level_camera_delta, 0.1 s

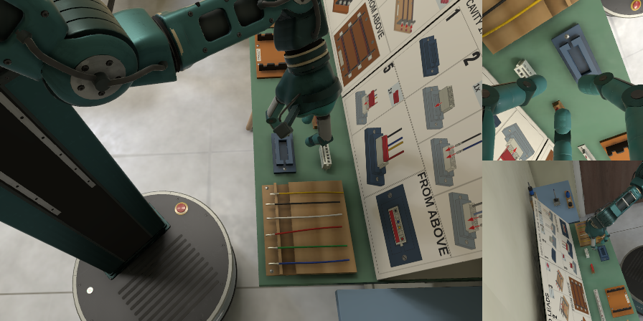R 79 533 347, 0 100 0, -52 0 85, 36, tips 0 -27 152, 23 13 153, -23 13 153. Base. Camera 1409, -5 88 47, 100 5 0

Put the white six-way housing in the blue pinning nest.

R499500501500500500500i500500499m500500499 B540500504
